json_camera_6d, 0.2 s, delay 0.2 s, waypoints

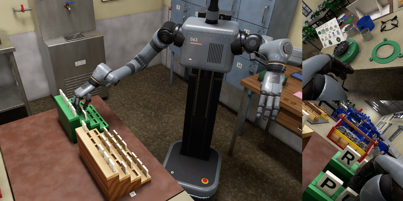R -360 40 1371, -19 89 42, -80 11 -59, 7, tips 16 36 123, 25 60 124, 6 60 124, -14 42 57. L 422 24 1002, -1 83 56, 32 -53 79, 96, tips 17 13 122, 29 -106 123, 6 -107 125, -18 -107 121. Camera 954, 1 -83 -56
{"right": {"position": [-0.360, 0.040, 1.371], "rotation": [0.573, 0.449, -0.686, -0.797, 0.110, -0.594], "gripper": 0.007, "thumb": [0.016, 0.036, 0.123], "index": [0.025, 0.060, 0.124], "middle": [0.006, 0.060, 0.124], "ring": [-0.014, 0.042, 0.057]}, "left": {"position": [0.422, 0.024, 1.002], "rotation": [-0.948, -0.188, 0.257, 0.318, -0.527, 0.788], "gripper": 0.096, "thumb": [0.017, 0.013, 0.122], "index": [0.029, -0.106, 0.123], "middle": [0.006, -0.107, 0.125], "ring": [-0.018, -0.107, 0.121]}}

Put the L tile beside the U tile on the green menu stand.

{"right": {"position": [-0.360, 0.040, 1.371], "rotation": [0.568, 0.446, -0.692, -0.801, 0.106, -0.589], "gripper": 0.017, "thumb": [0.016, 0.030, 0.123], "index": [0.025, 0.064, 0.124], "middle": [0.006, 0.064, 0.124], "ring": [-0.013, 0.040, 0.065]}, "left": {"position": [0.422, 0.024, 1.002], "rotation": [-0.949, -0.187, 0.256, 0.316, -0.527, 0.789], "gripper": 0.096, "thumb": [0.017, 0.013, 0.122], "index": [0.029, -0.106, 0.123], "middle": [0.006, -0.107, 0.125], "ring": [-0.018, -0.107, 0.121]}}
